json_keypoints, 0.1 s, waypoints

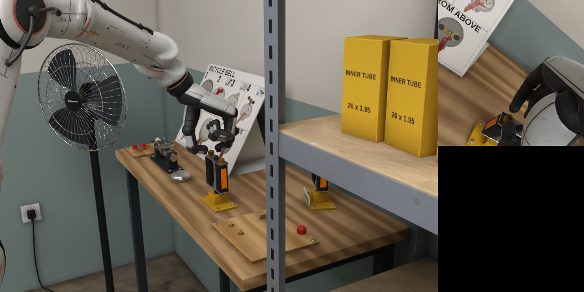R 735 118 123, 0 0 -100, 91 -42 0, 7, tips 24 46 154, 25 87 156, 9 62 96, -14 58 84, -31 58 76. Camera -137 -647 506, 73 62 -30, 64 -77 -4
{"arm": {"points": [735.4, 118.4, 243.3, 723.1, 124.1, 123.3, 747.9, 112.6, 123.3], "thumb": [24.3, 45.6, 154.2], "index": [25.0, 86.6, 156.5], "middle": [9.5, 61.9, 96.0], "ring": [-14.3, 57.6, 84.4], "little": [-31.1, 57.9, 76.0]}}

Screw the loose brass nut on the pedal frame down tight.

{"arm": {"points": [736.2, 118.9, 243.9, 723.8, 124.4, 123.8, 748.8, 112.7, 123.9], "thumb": [24.4, 45.2, 154.2], "index": [25.0, 87.8, 156.5], "middle": [8.5, 61.9, 104.0], "ring": [-14.6, 57.3, 91.2], "little": [-31.2, 56.9, 81.0]}}
